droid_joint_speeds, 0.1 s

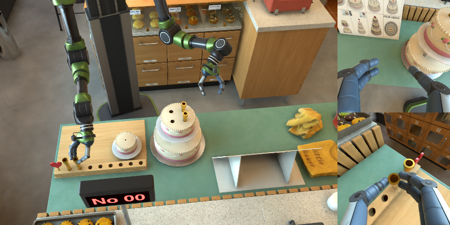R joints 8 11 80 0 -33 122, 673 -381 921, 38 -60 -70, -85 -53 0, 19, tips 0 -19 146, 12 19 147, -12 16 147. L joints 31 13 95 58 -106 46, 602 351 1017, 65 -17 -74, -26 -97 0, 64, tips 0 41 146, 12 -40 147, -12 -40 147. Torso joints 732. Base. Camera 1521 -235 2169, -59 22 -78, 36 93 -1

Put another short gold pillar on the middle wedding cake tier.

[0.00, -0.02, 0.27, 0.00, -0.25, 0.00, 0.97, 0.000, 0.040, -0.009, 0.000, -0.025, -0.003, 0.000, 0.000, 0.000, 0.00, 0.00, 0.00, 0.00, 0.00, 0.00, 0.49, 0.000, 0.000, 0.000, 0.000, 0.000, 0.000, 0.000, 0.000, 0.000, 0.000, 0.000, 0.000, 0.00]
